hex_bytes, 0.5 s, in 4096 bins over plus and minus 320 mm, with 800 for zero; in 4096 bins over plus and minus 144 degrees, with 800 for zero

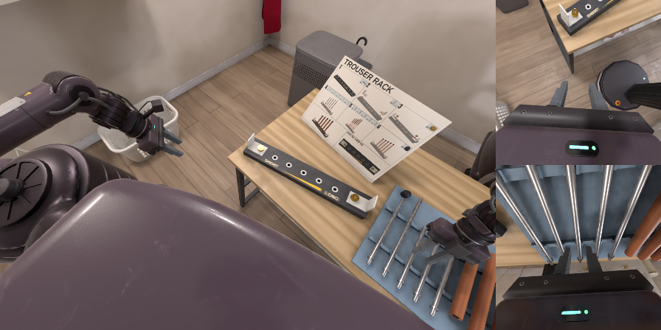R 522 621 47, -28 91 -31, 73 0 -68, 28. L -228 507 358, 49 87 12, 24 -1 -97, 41. Base. Head 31 60. Camera 697, 0 87 50, 100 0 0

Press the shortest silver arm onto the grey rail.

87C8028FE800800800BEE8017FF803800800800A0D800800800800800
